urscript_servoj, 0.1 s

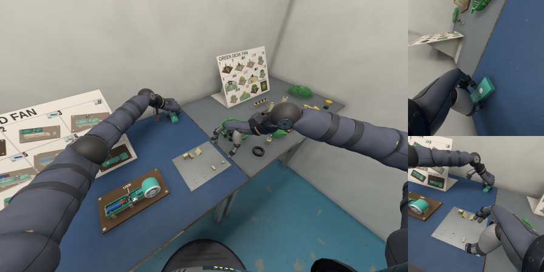R joints 81 59 -80 124 86 -49 42, 441 -81 122, -24 40 -89, 84 54 2, 62, tips 15 8 124, 24 85 125, 6 85 125, -10 40 66, -21 39 59. L joints 72 18 -62 42 80 -50 -66, 782 152 17, 43 16 -89, -35 94 0, 16, tips 15 -25 124, 16 -68 125, 7 -44 69, -10 -40 61, -21 -39 55. Torso joints 590. Base. Camera 131 -3 503, 70 -3 -72, -4 -100 0
servoj([1.4071, 1.0228, -1.3948, 2.1630, 1.5006, -0.8505, 0.7259]) # right
rq_move(89) # right
set_thumb([0.015, 0.008, 0.124]) # right
set_index([0.024, 0.085, 0.125]) # right
set_middle([0.006, 0.085, 0.125]) # right
set_ring([-0.010, 0.040, 0.066]) # right
set_little([-0.021, 0.039, 0.059]) # right
servoj([1.2539, 0.3122, -1.0761, 0.7288, 1.3899, -0.8665, -1.1490]) # left
rq_move(213) # left
set_thumb([0.015, -0.025, 0.124]) # left
set_index([0.016, -0.068, 0.125]) # left
set_middle([0.007, -0.044, 0.069]) # left
set_ring([-0.010, -0.040, 0.061]) # left
set_little([-0.021, -0.039, 0.055]) # left
set_torso([0.590])
set_base([0.000, 0.000, 0.0000])

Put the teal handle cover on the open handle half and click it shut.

rq_move(90) # right
set_index([0.024, 0.086, 0.125]) # right
set_middle([0.006, 0.086, 0.125]) # right
set_ring([-0.010, 0.041, 0.065]) # right
servoj([1.2554, 0.3120, -1.0760, 0.7288, 1.3899, -0.8681, -1.1485]) # left
rq_move(253) # left
set_thumb([0.017, -0.053, 0.115]) # left
set_index([0.019, -0.042, 0.116]) # left
set_middle([0.007, -0.044, 0.066]) # left
set_ring([-0.010, -0.040, 0.058]) # left
set_little([-0.020, -0.040, 0.053]) # left
set_base([0.000, 0.000, -0.0002])
